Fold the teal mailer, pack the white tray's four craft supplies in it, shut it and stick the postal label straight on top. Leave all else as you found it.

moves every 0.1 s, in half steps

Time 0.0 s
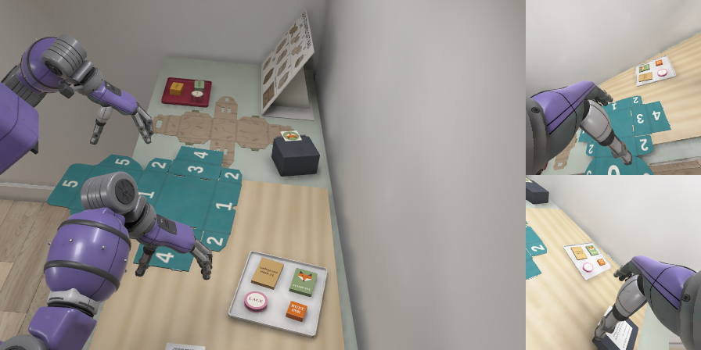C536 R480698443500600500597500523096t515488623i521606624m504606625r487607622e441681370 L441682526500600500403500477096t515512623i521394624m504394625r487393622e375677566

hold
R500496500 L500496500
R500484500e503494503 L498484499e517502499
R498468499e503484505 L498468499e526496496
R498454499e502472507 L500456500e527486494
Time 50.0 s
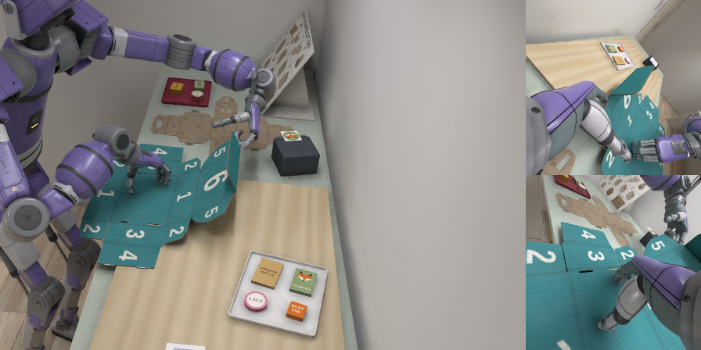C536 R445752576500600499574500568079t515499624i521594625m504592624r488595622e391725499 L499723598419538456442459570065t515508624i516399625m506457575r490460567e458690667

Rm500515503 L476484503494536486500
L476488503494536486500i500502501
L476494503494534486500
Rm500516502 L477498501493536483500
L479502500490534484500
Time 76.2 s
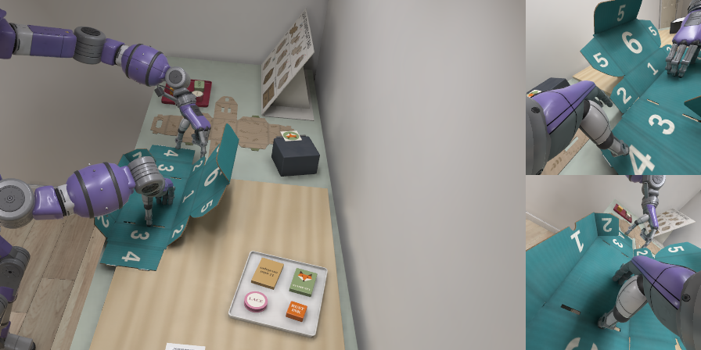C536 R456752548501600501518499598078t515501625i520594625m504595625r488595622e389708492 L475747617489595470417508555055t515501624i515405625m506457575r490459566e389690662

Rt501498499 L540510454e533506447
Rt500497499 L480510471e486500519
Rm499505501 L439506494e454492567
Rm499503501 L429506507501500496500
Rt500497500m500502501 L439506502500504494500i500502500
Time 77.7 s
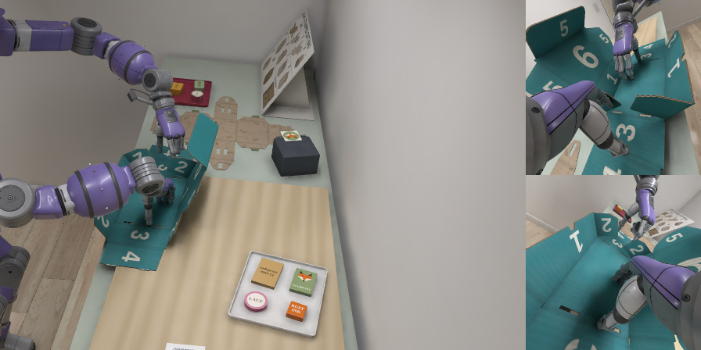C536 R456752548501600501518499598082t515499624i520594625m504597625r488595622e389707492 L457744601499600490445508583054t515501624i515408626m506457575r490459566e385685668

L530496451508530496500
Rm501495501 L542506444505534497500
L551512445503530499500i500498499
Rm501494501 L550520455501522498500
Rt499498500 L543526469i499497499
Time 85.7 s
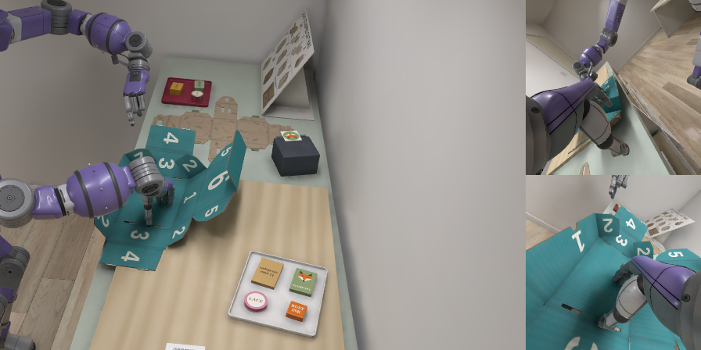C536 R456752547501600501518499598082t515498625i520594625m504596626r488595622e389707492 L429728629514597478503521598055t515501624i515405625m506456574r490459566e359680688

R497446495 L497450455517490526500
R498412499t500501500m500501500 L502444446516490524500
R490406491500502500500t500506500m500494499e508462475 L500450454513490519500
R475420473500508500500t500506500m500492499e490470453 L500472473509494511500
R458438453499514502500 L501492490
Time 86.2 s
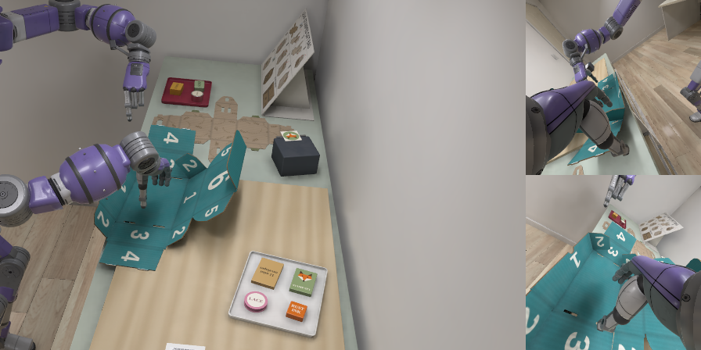C536 R452732544501600500522500598082t515498624i520594625m504596625r488595622e389701485 L429718619500600490494510599055t515501624i515405625m506456574r490459566e367675684

R445456441499518502500
R440472435499520502500
R438476430500522500500
R444478439502518501500
R465488464501510503500
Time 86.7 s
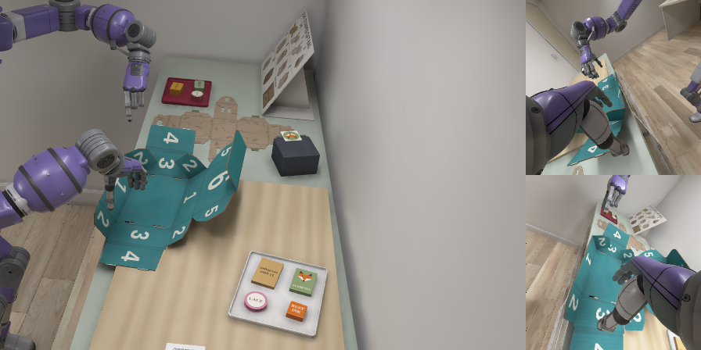C536 R439725529501600500537500593080t515499624i520594625m504595625r488595622e375699466 L429718619500599490494510599055t515501624i515405625m506456574r490459566e368675684

R488498490499504502500
hold
hold
hold
L498500499
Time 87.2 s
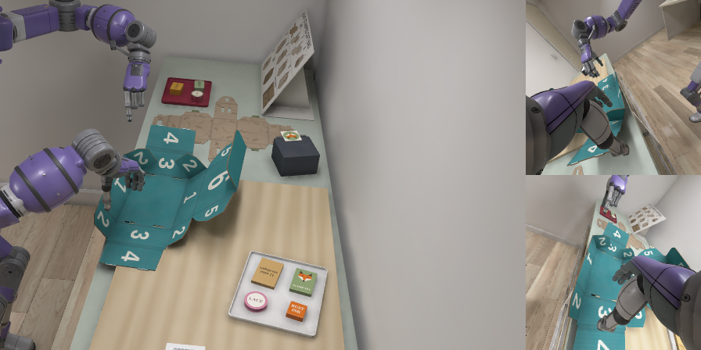C536 R438724528500600500538500592081t515499624i520594625m504595625r488595622e374699465 L429718619500599490494510599055t515501624i515405625m506456574r490459566e368675684

L496500499
hold
L498500499
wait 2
L500500500
Ri500501501m500498500
Rt500497501i499504501m500484496r500491500
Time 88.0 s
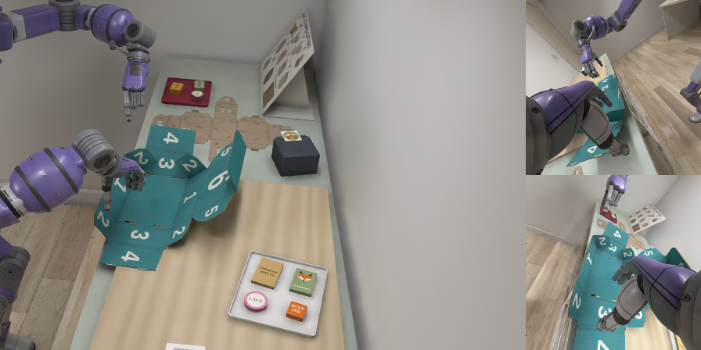C536 R438724528500600500538500592081t515499624i520595625m504594625r488595622e374699465 L428718619499599490494510599055t515501624i515405625m506456574r490459566e367675684

Rt500493500i497508500m500464482r500469491
Rt500491499i495509498m502455460r502448464
Rt500493499i496506498m502469457r503459449
Rm502487471r502481462
Rr501497483
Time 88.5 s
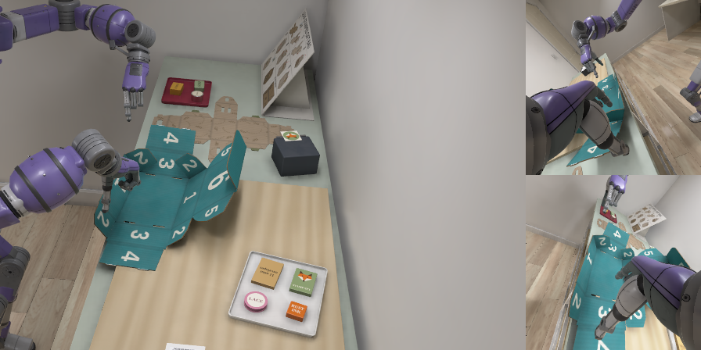C536 R438724528500600500538500592070t515488623i515603625m506544577r490540572e374699465 L428718619500599490494510599055t515501624i515405625m506456574r490459566e367675684

Rm500499496r500499494
Rm500500498r500500495
hold
hold
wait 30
R485508489503500499500t500509501i500495501 L520504462502492501500
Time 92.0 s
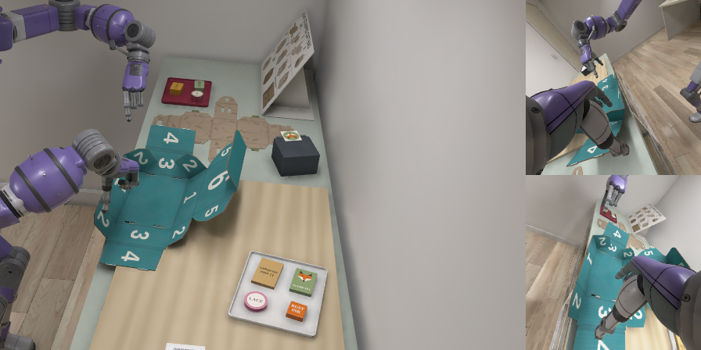C536 R438725528500600500538500592070t515488623i515604624m506543574r490540566e374699465 L428718619499599490494510599055t515501624i515405625m506456574r490459566e367675684

R467518479503502497500 L541510423504484501500
R458524472504502495500t500508501i500496501 L552514401504482501500
R458526472504502495500t500504500i500501499 L552514399504480501500e569498446
R460524475504502495500 L551512403504480499500e569492440
R459524477504502495500 L551512405506480500500e564492436
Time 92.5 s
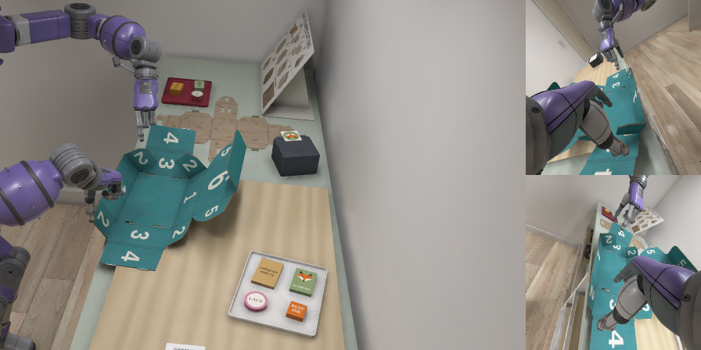C536 R428730522504600502540496592054t515499624i516594627m506543574r490540566e361700456 L440721597499600493479506598055t515501624i515405625m506456574r490459566e383676672

R460522475504502495500 L551514403504480499500e562496429
R460524475504502495500 L551520403504480499500e559498424
R460526475501502496500t500503501i500505499 L548540414506478500500
R461528477501502496500t500515501i500493501m500500498r500501498 L541564429506476500500
R463526478504502495500t500499500i500503498m500500499r500501500 L529584453505478497500
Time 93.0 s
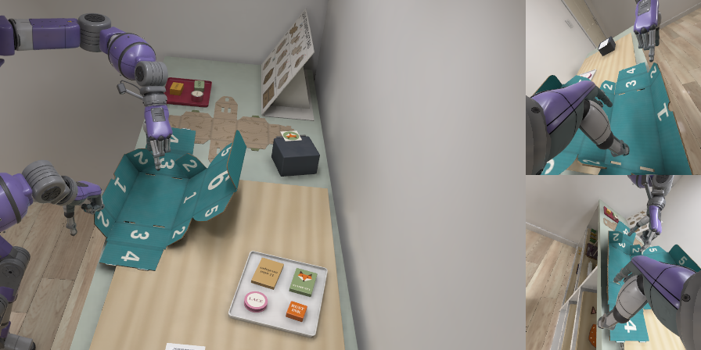C536 R419735516508600504541493591053t515501625i515595627m506543574r490540566e347695449 L451727576499600498463501593055t515501624i515405625m506456574r490459566e397677654

R464528480504502495500m500500501 L520600469505480497500
R477534487i500504498m500500501r500500501 L511606485504484499500e507540471
R490542497t500507500i500494501m500500499r500500499 L507600492502490501500e503538476
R499546502t500499500i500498500m500501500r500499500 L505578497
R507542504m500500501 L502552501501498498500
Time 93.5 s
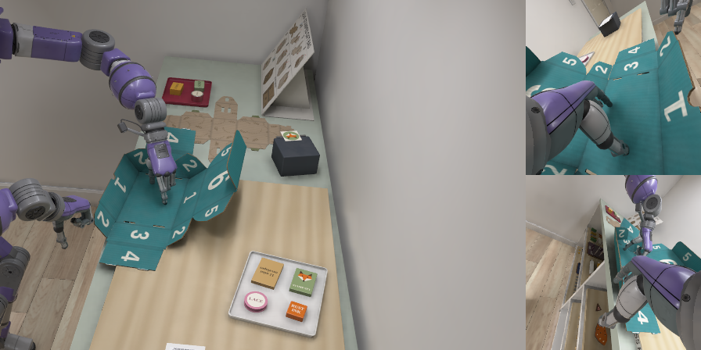C536 R413744513511599506542490590049t515504625i516592626m506544573r490541565e340693446 L455751570498600501451499587055t515501624i515405625m506456574r490459566e399686646

R535528501m500500501 L499530504
R569514494499500502500
R579502495501500504500 L498530506
R569494500501500509500i499501500 Lt502499501i500497501
R563488513501500511500e565520533
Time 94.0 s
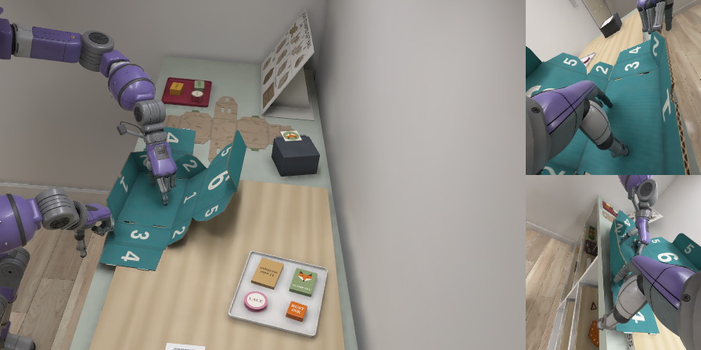C536 R426749513508599507542491590054t515500625i516594626m506544575r490540566e351703453 L456752569501600499451501587055t514502624i515408625m506456574r490459566e399687646

R563484526500502513500 Lt502498501i500496500
R558482543499502510500 Lt501499500
R545480558500500506500 Lt501492501i500504500m500500499r500500499
R520482569 Lt501484501i500512501m500500497r500500497
R500484575i500502500 Lt501480501i500516501
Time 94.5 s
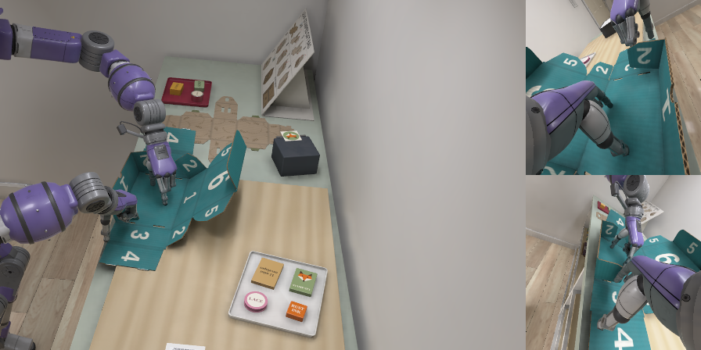C536 R437744525500600507542494590054t515500625i515593626m506544575r490540566e366706463 L456752569501600499451501587054t514501624i515408626m506456573r490459564e399687646

R479496573i500502499 Lt501483501i500514501m500500497r500500497
R470506568 Lt502486501i501512501m500500497r500500497
R464516554i500502499 Lt501489500i501510500m500500497
R467520538i500503500 Lt501491500i501508500m500500497r500500497
R472522523 Lt501494500i501506500m500500497
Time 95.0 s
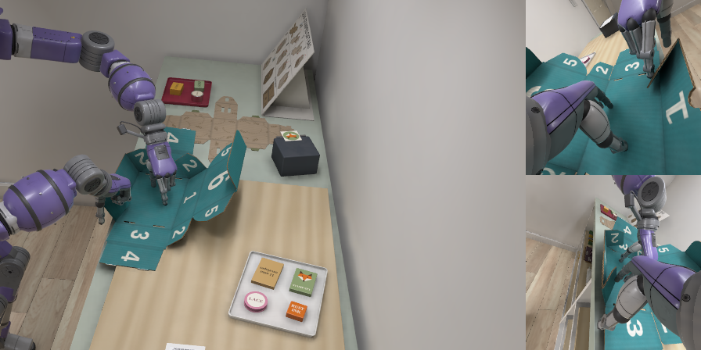C536 R430746540501600507543494590055t515500625i514595625m506544575r490540566e367710466 L456752569500600500451500587047t515495625i515409626m506456568r490459560e400686646

R482518511 Lt500498500i500504500m500500497r500499497
R512494487i501500500 Lt500501500i500502500m500499498r500499499
R542472461i501499500 Lt500502500i500501500m500499500r500499500
R551468438 Lt500503500i500500501m500500502r500500502
R538480426i500499500 Li500499500m500501504r500500503
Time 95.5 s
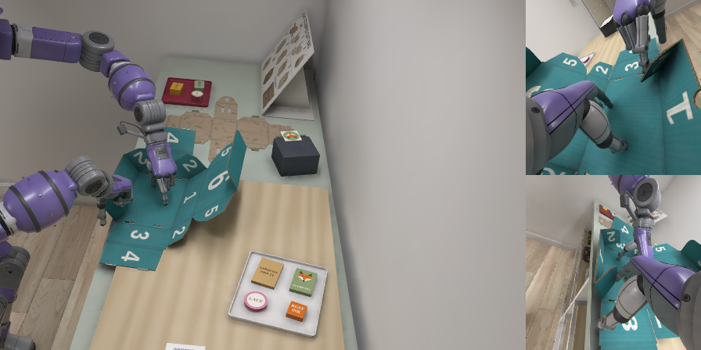C536 R433743534501600507543493590055t515500625i515595625m506544575r490540566e367708465 L456752569500600500451500587047t515495625i515409626m506456566r490458558e400686646

R516496421i500499500 Lt500504500m500501504r500501503
R503506421500502500500 Lm500500503r500501503
R511510443503514505500 Li500498500m500500502r500501503
R528508465508526509500e494492492 Lm500500502
R540508479512532510500 Lt500505500m500500502
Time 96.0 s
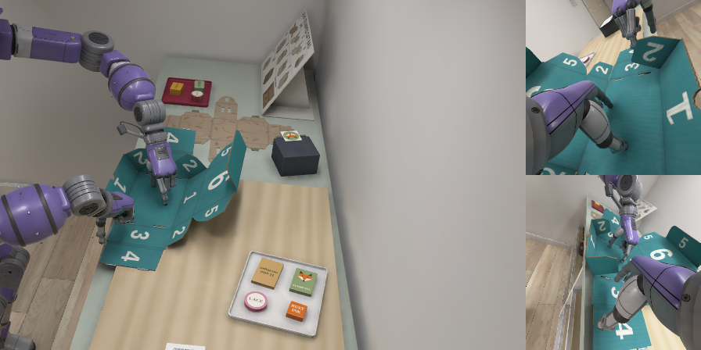C536 R436743519499600509548493587055t515499625i515594625m506544575r490540566e363705460 L456752569500600500451500587047t515495625i515409626m506456570r490460563e400686646

R542508480510534509500 Lr500500501
R540508479510534509500 Lm500500501
R539506481510532509500 Lr500500501
R539508481510532509500
R539508481510532509500
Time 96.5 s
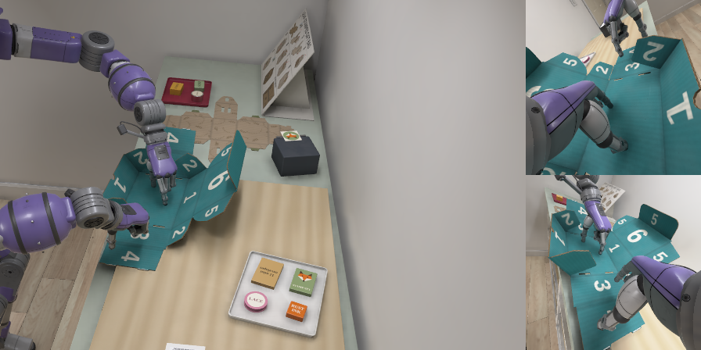C536 R446745514494598520574491567055t515499625i515594625m506544575r490540566e364706461 L456752569500600500451500587047t515495625i515409626m506456572r490460564e400686646

R540508479510534507500 Lm500500501
R539506481510534507500
R539508483510532509500
R538506487510530509500
R526504491505520506500
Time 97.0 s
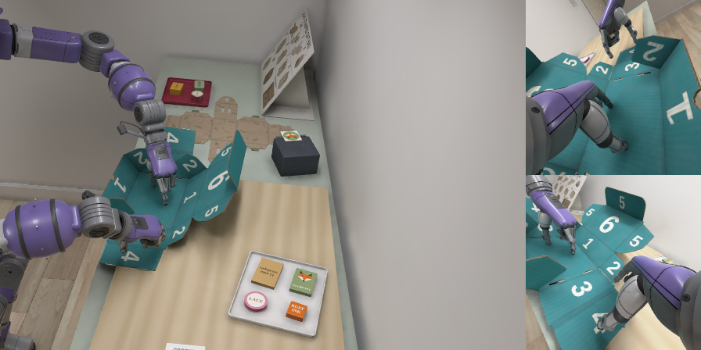C536 R455746509494595530590492543055t515499625i515594625m506544575r490540566e367707464 L456752569500600500451500587047t515495625i515409626m506456573r490460564e400686646

hold
R504504499500502500500
R502504501
R509504499
R542506494
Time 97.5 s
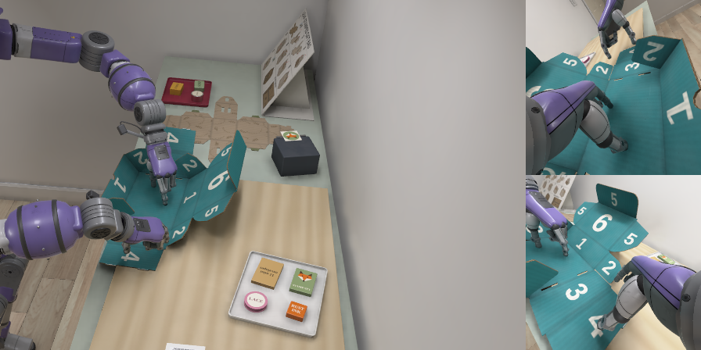C536 R457746509495595532592492539055t515499625i515594625m506544575r490540566e367707464 L456752569500600500451500587047t515495625i515409626m506456573r490460564e400686646

R576510492
R581510515
R553510537
R491510537
R437508522e443512453
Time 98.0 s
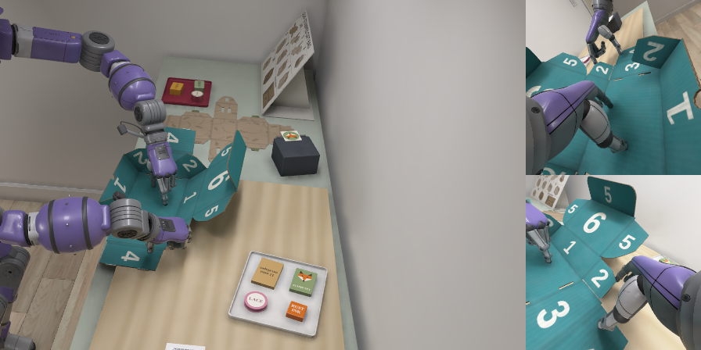C536 R469748514494595532592493539055t515499625i515594625m506544575r490540566e378707474 L456752569500600500451500587047t515495625i515409626m506456573r490460564e400686646

R422506509499500497500
R434504509499496496500
R447504515497488491500i501498501
R452502521493478487500
R465496525489474488500
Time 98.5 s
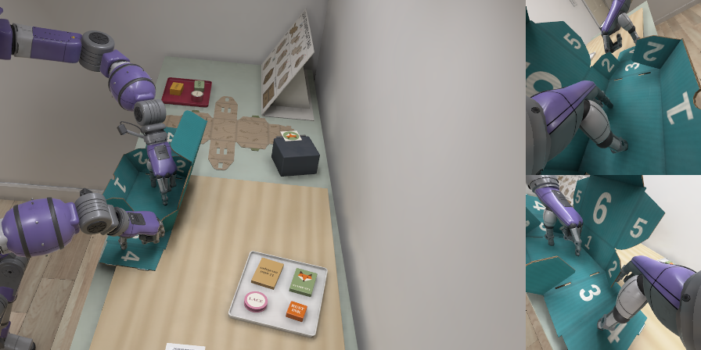C536 R452749517499596528588487546055t515499625i515595625m506544575r490540566e364709463 L456752569500600500451500587047t515495625i515409626m506456573r490460564e400686646

R482492526486476491500i500498501
R492488527486476491500
R496488528485476493500i500499500
R503486530487478496500
R513486531486480498500
